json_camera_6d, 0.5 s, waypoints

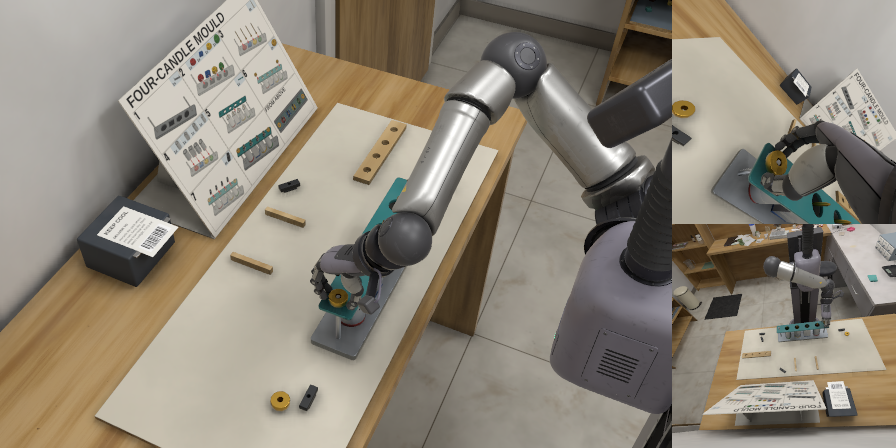R 3 110 1194, 1 69 72, -83 -40 39, 32, tips 13 17 104, 20 62 105, 5 62 105, -9 35 48. Base. Camera 1063, 0 -69 -72
{"arm": {"position": [0.003, 0.110, 1.194], "rotation": [-0.558, 0.602, -0.570, -0.830, -0.401, 0.389], "gripper": 0.032, "thumb": [0.013, 0.017, 0.104], "index": [0.020, 0.062, 0.105], "middle": [0.005, 0.062, 0.105], "ring": [-0.009, 0.035, 0.048]}, "base": [0.000, 0.000, 0.000]}

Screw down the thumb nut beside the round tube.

{"arm": {"position": [0.003, 0.109, 1.194], "rotation": [0.529, 0.610, -0.590, -0.849, 0.383, -0.365], "gripper": 0.032, "thumb": [0.013, 0.017, 0.104], "index": [0.020, 0.062, 0.105], "middle": [0.005, 0.062, 0.105], "ring": [-0.008, 0.034, 0.055]}, "base": [0.000, 0.000, 0.000]}
